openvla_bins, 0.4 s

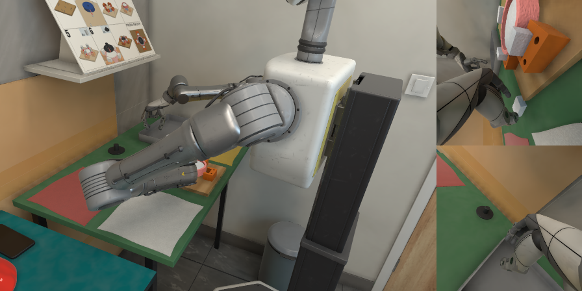R -299 -88 1434, -10 89 45, -99 -14 4, 40, tips 14 23 134, 26 79 135, 6 79 135, -11 43 72. L -251 99 1192, -77 54 34, -7 46 -89, 24, tips 14 -23 134, 16 -78 136, 7 -47 80, -11 -43 71. Base. Camera 696, 10 -88 -46

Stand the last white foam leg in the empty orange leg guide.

128 128 128 128 128 128 98 128 128 128 128 128 128 128 128 128 128 128 128 127 134 131 128 128 128 59 128 128 128 128 128 128 128 128 128 128 128 128 128 128 128
